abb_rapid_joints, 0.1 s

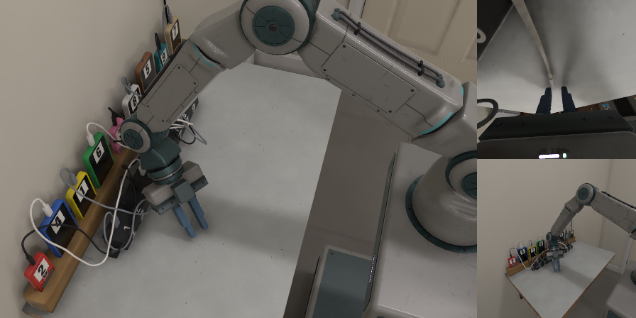R joints 4 58 13 90 12 64 30, 508 117 19, -50 33 -80, -55 -84 1, 19. Torso joints 523. Base. Camera 281 528 891, 18 -55 -81, -95 -31 -1
MoveAbsJ [4.3,57.6,12.8,90.0,12.5,63.5,30.2], vmax, fine, tool0;
g_MoveTo 19.0;
Set_torso [522.5];
Set_base [0.0,0.0,0.0];

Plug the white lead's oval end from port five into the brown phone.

MoveAbsJ [4.2,56.1,12.7,91.5,12.4,61.7,30.1], vmax, fine, tool0;
g_MoveTo 23.0;
